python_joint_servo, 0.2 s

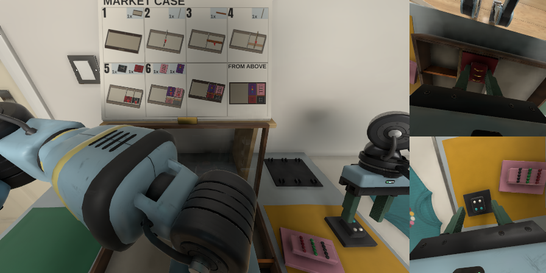R joints 129 66 -89 106 -76 107 -139, 438 -371 74, -27 0 -96, -3 100 0, 60. L joints 135 10 -91 123 -80 85 -67, 320 -11 65, 1 0 -100, -1 100 0, 33. Torso joints 297. Base. Head 0 32. Camera 237 0 420, 85 0 -53, 0 -100 0
right.servo_j([2.255, 1.160, -1.557, 1.859, -1.327, 1.862, -2.433])
right.gripper.move(0.060)
left.servo_j([2.364, 0.182, -1.592, 2.152, -1.402, 1.481, -1.169])
left.gripper.move(0.033)
torso.move(0.297)
base.move(0.000, 0.000, 0.000)
head.move(0.000, 0.560)

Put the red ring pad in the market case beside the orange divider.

left.servo_j([2.355, 0.181, -1.601, 2.155, -1.415, 1.476, -1.165])
left.gripper.move(0.020)
head.move(-0.001, 0.561)
